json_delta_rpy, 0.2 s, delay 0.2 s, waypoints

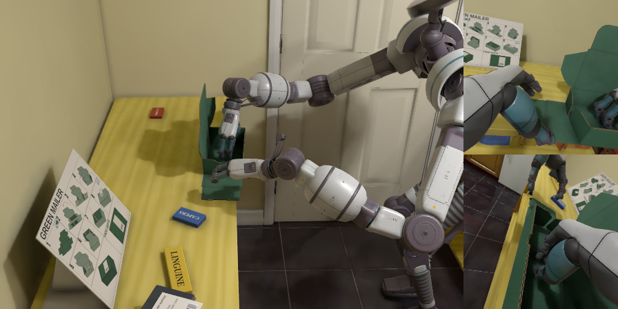R 837 -39 823, 7 -4 -100, 32 95 -1, 16, tips 20 39 153, 29 73 153, 6 78 154. L 825 201 878, 29 -63 -72, -95 -25 -17, 100, tips 21 3 153, 30 -118 155, 6 -118 155. Base. Camera 834 1729 1902, 0 -85 -52, -100 1 -1

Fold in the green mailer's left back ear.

{"right": {"position": {"x": -1.4, "y": 2.4, "z": -10.1}, "rotation": {"roll": 0.1, "pitch": 0.4, "yaw": 0.3}, "grip": 0.16, "thumb": {"thumb_x": 1.2, "thumb_y": 0.2, "thumb_z": 0.3}, "index": {"index_x": 0.3, "index_y": 4.0, "index_z": 1.3}, "middle": {"middle_x": 0.0, "middle_y": 0.1, "middle_z": 0.0}}, "left": {"position": {"x": -19.9, "y": 24.2, "z": -1.8}, "rotation": {"roll": -8.5, "pitch": -11.1, "yaw": 10.6}, "thumb": {"thumb_x": 0.2, "thumb_y": -0.7, "thumb_z": 0.0}, "index": {"index_x": -0.1, "index_y": -0.2, "index_z": 0.0}, "middle": {"middle_x": 0.1, "middle_y": -0.3, "middle_z": 0.0}}, "base": {"forward": 0.6, "left": -0.2, "turn_left": 0.0}}
